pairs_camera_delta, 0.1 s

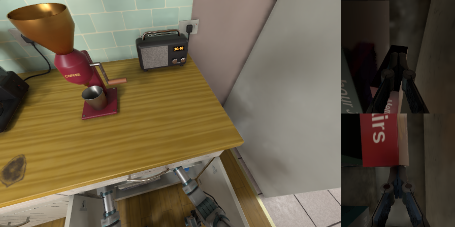R -158 117 858, -67 -52 53, -2 -70 -72, 0. L -374 161 824, -14 -71 69, -2 -70 -72, 0. Base. Head -15 53. Camera 938, 0 -60 -80

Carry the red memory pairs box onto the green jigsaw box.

R: position x=-10 y=+0 z=-4 rotation rx=+0.1 ry=-1.0 rz=-0.6 grip=+1 | L: position x=+8 y=-3 z=+1 rotation rx=+0.2 ry=+1.1 rz=+0.9 grip=+1 | base forward=+0 left=+0 turn_left=+0.0 | head pan=+0.1 tilt=+0.0
